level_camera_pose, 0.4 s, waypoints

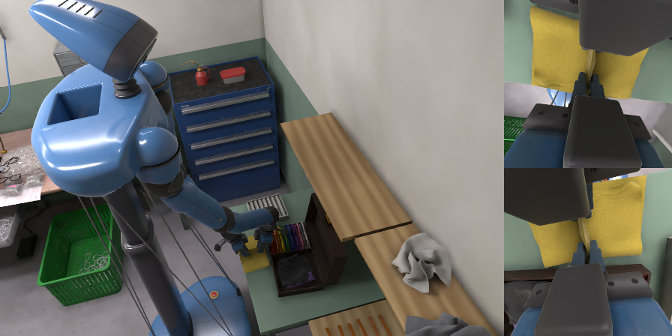R -98 1446 1080, -28 96 -7, -22 0 98, 12. L -166 1445 1062, 29 96 6, 22 -1 -98, 12. Base. Camera 1463, -6 66 75, 100 9 0
R475861520472596493478500598012 L459861516529596506522499402012 B500500500

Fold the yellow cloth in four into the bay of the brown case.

R475862520472596493478500598001 L459862516529595506522500402007
